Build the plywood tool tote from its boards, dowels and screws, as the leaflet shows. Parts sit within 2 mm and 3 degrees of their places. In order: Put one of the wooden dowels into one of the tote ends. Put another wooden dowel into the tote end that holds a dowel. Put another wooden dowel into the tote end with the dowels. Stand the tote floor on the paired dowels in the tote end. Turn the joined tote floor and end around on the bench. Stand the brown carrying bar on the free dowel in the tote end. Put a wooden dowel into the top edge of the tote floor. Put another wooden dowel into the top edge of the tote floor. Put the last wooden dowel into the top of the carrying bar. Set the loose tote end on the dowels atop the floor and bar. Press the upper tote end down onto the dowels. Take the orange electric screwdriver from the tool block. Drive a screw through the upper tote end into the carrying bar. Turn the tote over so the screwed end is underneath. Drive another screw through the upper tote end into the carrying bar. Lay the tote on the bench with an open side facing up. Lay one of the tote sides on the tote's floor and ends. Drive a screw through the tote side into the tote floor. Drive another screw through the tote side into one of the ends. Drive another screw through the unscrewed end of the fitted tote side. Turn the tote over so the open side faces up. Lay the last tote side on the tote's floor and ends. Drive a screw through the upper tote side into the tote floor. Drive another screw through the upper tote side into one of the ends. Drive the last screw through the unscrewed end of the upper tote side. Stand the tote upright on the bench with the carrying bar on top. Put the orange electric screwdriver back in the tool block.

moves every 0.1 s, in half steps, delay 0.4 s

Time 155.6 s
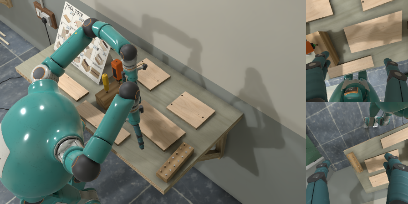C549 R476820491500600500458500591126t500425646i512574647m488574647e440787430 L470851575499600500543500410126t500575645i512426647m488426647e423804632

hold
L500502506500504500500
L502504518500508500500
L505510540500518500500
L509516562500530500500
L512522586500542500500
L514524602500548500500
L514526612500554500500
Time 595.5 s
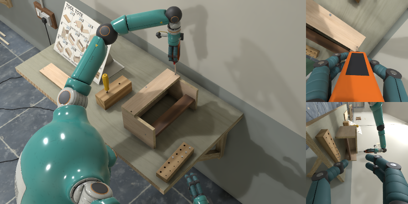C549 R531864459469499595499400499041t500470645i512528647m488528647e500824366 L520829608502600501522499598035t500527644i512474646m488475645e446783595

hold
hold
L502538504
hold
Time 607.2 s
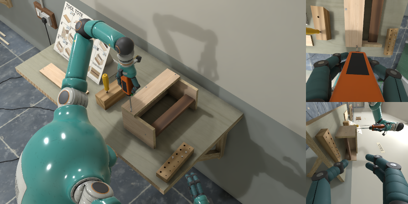C549 R531864459469499595499400499041t500470645i512528647m488528647e500824366 L469821550499600499573500431035t500526645i512474646m488474646e422784605

L500504498
hold
L500504500
hold
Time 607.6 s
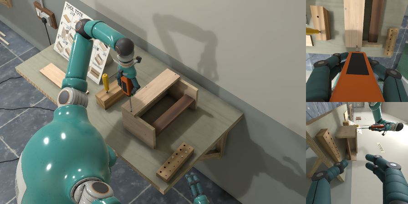C549 R531864459469499595499400499041t500470645i512528647m488528647e500824366 L469822551499600499573500431035t500526645i512474646m488474646e422784605

L500502500
hold
hold
hold
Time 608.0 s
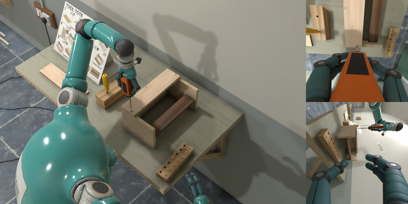C549 R531864459469499595499400499041t500470645i512528647m488528647e500824366 L469823550499600499573500431035t500526645i512474646m488474646e422784605

hold
L500500500
L500502500
L500504500
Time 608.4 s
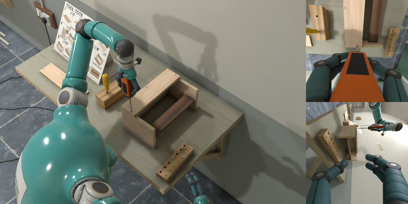C549 R531864459469499595499400499041t500470645i512528647m488528647e500824366 L469824550499600499573500431035t500526645i512474646m488474646e422784605

L500504500
hold
hold
hold
hold
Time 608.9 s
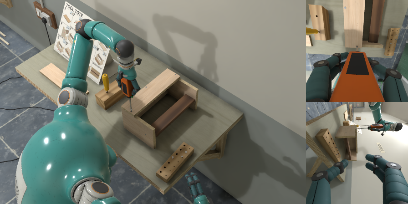C549 R531864459469499595499400499041t500470645i512528647m488528647e500824366 L469824550499600499573500431035t500526644i512474646m488474646e422785605

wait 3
L500508500
L500520500
L500530500
L500536502m500529489
hold
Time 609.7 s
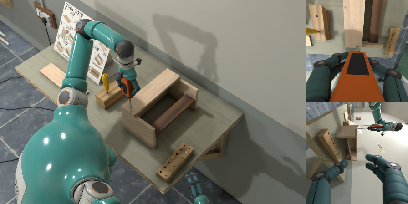C549 R531864459469499595499400499041t500470645i512528647m488528647e500824366 L469825550499600499573500432035t500526644i512474646m488474646e422785606

hold
L502532502
L502530502
hold
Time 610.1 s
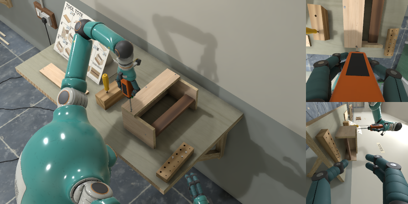C549 R531864459469499595499400499041t500470645i512528647m488528647e500824366 L468825550500600499573499432035t500526644i512474645m488474645e421785606

hold
L500528502
L500528502
L500528502
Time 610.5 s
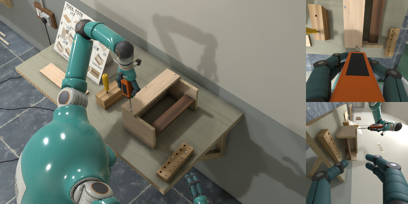C549 R531864459469499595499400499041t500470645i512528647m488528647e500824366 L469825550499600499573500432035t500526644i512474646m488474645e422785606

L500530502
hold
hold
L502530502498502502500
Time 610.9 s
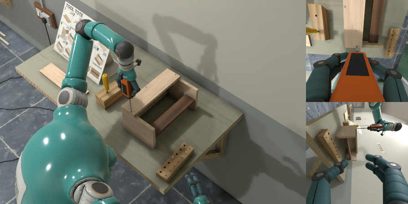C549 R531864459469499595499400499041t500470645i512528647m488528647e500824366 L469826550499600500573500432035t500526644i512474646m488474645e422785606

hold
hold
L500530502
hold
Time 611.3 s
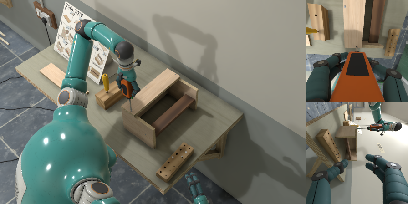C549 R531864459469499595499400499041t500470645i512528647m488528647e500824366 L469826550499600499573500432035t500526644i512474646m488474645e422785606

L500530502
hold
hold
L500530502
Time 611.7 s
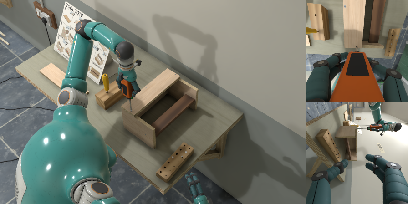C549 R531864459469499595499400499041t500470645i512528647m488528647e500824366 L469826550499600499573500432035t500526644i512474646m488474645e422785606

hold
L500530500
hold
L502530502
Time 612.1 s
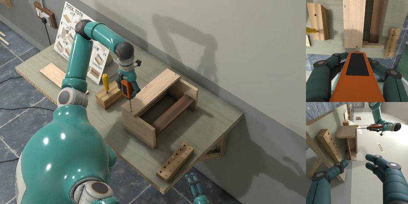C549 R531864459469499595499400499041t500470645i512528647m488528647e500824366 L469827550499600499574500432035t500526644i512474646m488474645e422786606

hold
L500530502
hold
L500530502
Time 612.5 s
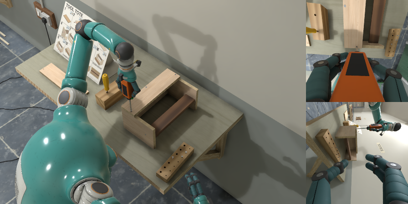C549 R531864459469499595499400499041t500470645i512528647m488528647e500824366 L469827550499600499574500432035t500526644i512474646m488474645e422786606

hold
L500530500
hold
hold
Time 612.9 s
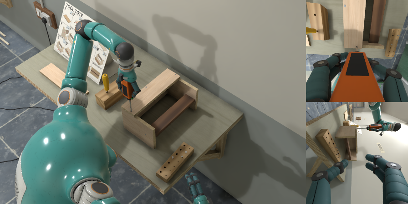C549 R531864459469499595499400499041t500470645i512528647m488528647e500824366 L469828550499600499574500432035t500526644i512474646m488474645e422786606

hold
L500528502
hold
L500528502
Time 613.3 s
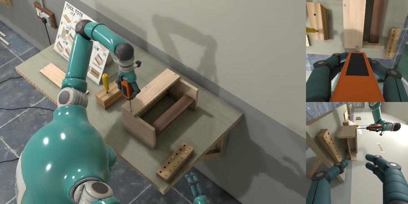C549 R531864459469499595499400499041t500470645i512528647m488528647e500824366 L468828550499600499574500433035t500526644i512474646m488474645e422786606

hold
L500528502
hold
L500528502
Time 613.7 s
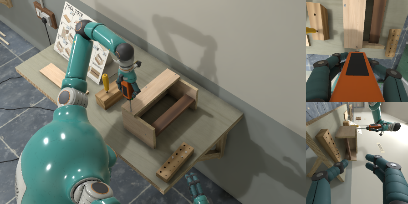C549 R531864459469499595499400499041t500470645i512528647m488528647e500824366 L468828550499600499574500433035t500526644i512474646m488474645e422786606

hold
L500528500
hold
L500528502
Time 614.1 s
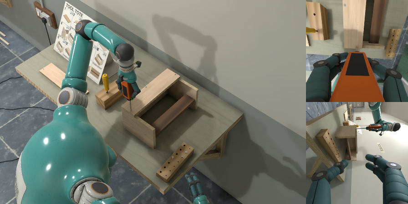C549 R531864459469499595499400499041t500470645i512528647m488528647e500824366 L469829550499600499574500433035t500526644i512474646m488474645e421786606

hold
L500528502
hold
L500528502
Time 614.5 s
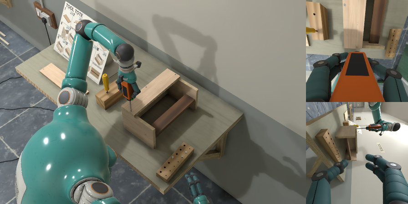C549 R531864459469499595499400499041t500470645i512528647m488528647e500824366 L469829550499600499574500433035t500526644i512474646m488474645e422786606

hold
L500528500
hold
L500530502
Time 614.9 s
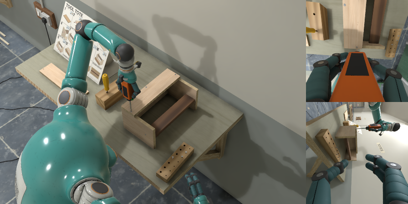C549 R531864459469499595499400499041t500470645i512528647m488528647e500824366 L469829550499600499574500433035t500526644i512474646m488474645e421786606

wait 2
R506498500498500494500t500499500i500501500m500501500 L500528502
R514494498494498488500
R524484494488496476500 L500524502
R532478491483494464500 L500522502
R542472487479492454500 L500518500
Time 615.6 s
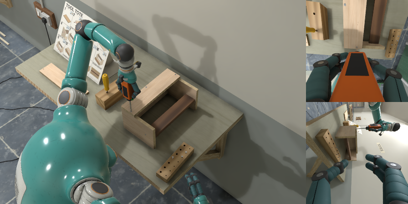C549 R531864459469500595498400500041t500470645i512528647m488529647e500824366 L469829550499600499575500433035t500526644i512474646m488474645e421786606

R546470485475490449500 L500512500
R548468485473490445500 L500506500
R546468485473492445500 L500500500
R546468483473492445500 L500492500
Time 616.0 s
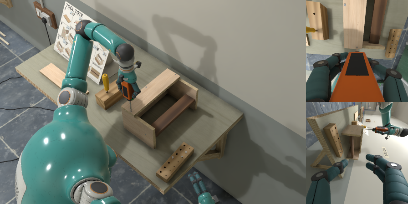C549 R538860457467519592474404511042t500470645i512529647m488529647e500818366 L469829550499600499575500433035t500526644i512474646m488474645e422786606

R546468483475490443500 L500484500
R546468483475490443500 L500476500
R544470483473492445500 L500476500
R544470485473492445500 L500478500
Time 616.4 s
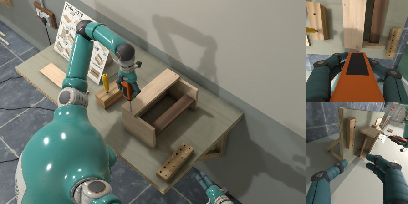C549 R548853453475550583437427525042t500470645i512529647m488529647e499811367 L469828550498600499573501432035t500526644i512474646m488474646e422786606

R544470485473490445500 L500478500
R544472483473490445500 L500480500
R546470483473492443500 L500484500
R544472483475492443500e488480496 L500486500
